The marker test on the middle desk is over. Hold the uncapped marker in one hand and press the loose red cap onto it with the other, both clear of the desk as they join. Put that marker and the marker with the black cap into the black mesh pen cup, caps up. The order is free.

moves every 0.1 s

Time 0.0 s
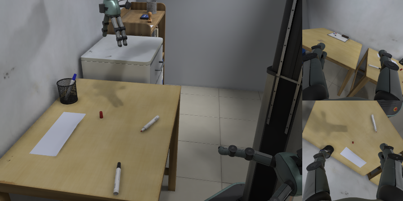C529 R463593537500600500557500418126t500425646i512574647m488574647e513496587 L543612361401510489486473595126t500575645i512426647m488426647e655568413

R502499500t500501500i500499500m500499500 L501499500t500499500i500501500m500501500
R506501497499494500500t500509500i500491500m500491500e503508501 L494495503499502499500t500491500i500509500m500509500
R512504491497484499500t500512500i500488500m500488500e507515504 L484489507497505496500t500488500i500512500m500512500
R513505489497478500500t500511500i500489500m500489500e509519504 L476484510494509493500t500489500i500511500m500511500
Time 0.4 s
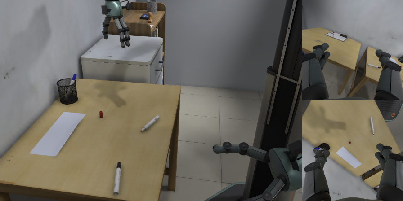C529 R466594535501600498569497427111t500435646i512563647m488563647e514499588 L539609363401514493490477597112t500565646i512436647m488436647e654569412

R510504492498477501500t500508499i500490499m500490499e507518503 L473482510492513490500t500492500i500511500m500511500
R508503494499477501500t500506500i500489500m500489500e506516502 L473482510491516487500t500493500i500511500m500511500
R509503494500474501500t500506500i500489500m500489500e506517502 L470481510489519486500t500494500i500511500m500511500
R509504492500470502500t500506500i500488500m500488500e507519501 L465478512487523485500t500494500i500511500m500511500
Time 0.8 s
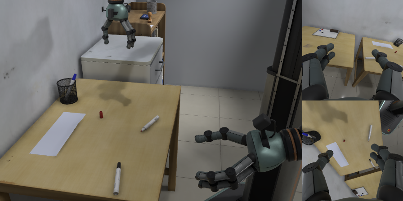C529 R470596532501600497591498458091t500443646i512551647m488551647e517506589 L525601368406532515513491599091t500557646i512449647m488449647e646569407

R510504491500468502500t500507500i500489500m500489500e508519501 L461477513487527484500t500494500i500511500m500511500
R510504492500467501500t500508500i500489500m500489500e509519500 L462478513488528485500t500493500i500511500m500511500
R510504492500467502500t500508500i500488500m500488500e509520500 L461476513489529487500t500492500i500511500m500511500
R510504493500467502500t500509500i500488500m500488500 L461476514490529488500t500491500i500512500m500512500
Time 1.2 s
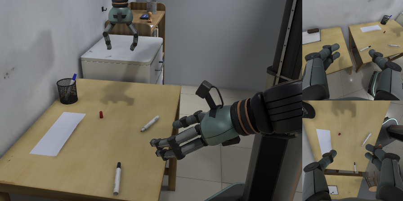C529 R473598529500600497600500499071t500451646i512539647m488539647e521515589 L510593374424552539546501589072t500550646i512460647m488460647e618567398

R510504493500469502500t500509500i500488500m500488500 L463476514492529490500t500491500i500512500m500512500
R510503493500471502500t500509500i500493500m500493500 L465478514493528491500t500491500i500511500m500511500
R510503493501471502500t500511500i500494500m500494500 L469480512495524493500t500491500i500506500m500506500
R511503493501469502500t500512500i500496500m500496500 L474481511497516496500t500489500i500505500m500505500
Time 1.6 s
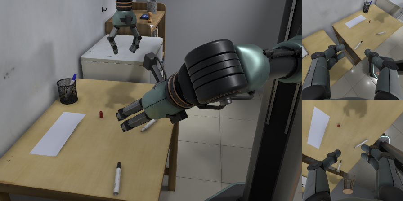C529 R477601525498600497588503548047t500464646i512528647m488528647e524522589 L493584380454566560579500561047t500537646i512473647m488473647e588551392

R511503492501467502500t500512500 L481486508499509498500t500488500
R512503492501467502500t500505499i500494499m500494499 L492492505t500495499i500505499m500505499
R512504491501467502500t500502500i500499500m500499500 Lt500497500i500501500m500501500
R512504491502466502500t500502500 Lt500497500
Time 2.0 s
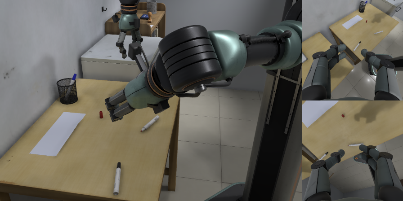C529 R481603522497600498554504584035t500472646i512524647m488524647e528530587 L490581382458567561582500557036t500529646i512476647m488476647e580543391

R512504491502466502500
R511504491502467502500m500501500 L501500499i500499500m500499500
R511505491502467501500
R511505491502467501500
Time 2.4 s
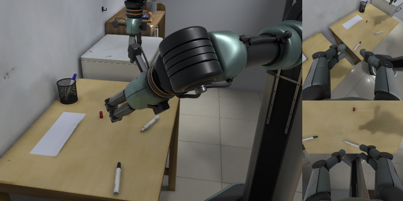C529 R484605518496600499514502599034t500474646i512525647m488525647e534540583 L490582382458567561582500557034t500527646i512475647m488475647e580543391

R512505490502466501500
R512505490502466501500
R512505490502466500500
R512504490502466500500
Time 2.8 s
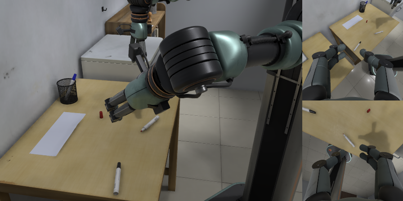C529 R489608513496600499459499591034t500474646i512525647m488525647e541549577 L490582382458567561582500557034t500527646i512475647m488475647e580543391

R512504490502467499500
R512505490503467499500
R513506489502469498500
R515507487500475497500
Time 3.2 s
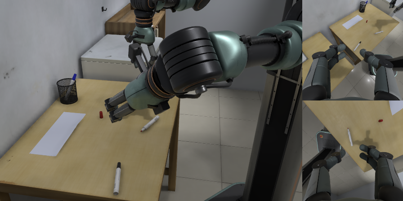C529 R494611509498600501422498563034t500474646i512525647m488525647e548558569 L490582382458567561582500557034t500527646i512475647m488475647e580543391

R513506489499482497500
R508503494
hold
R501500501500500500500
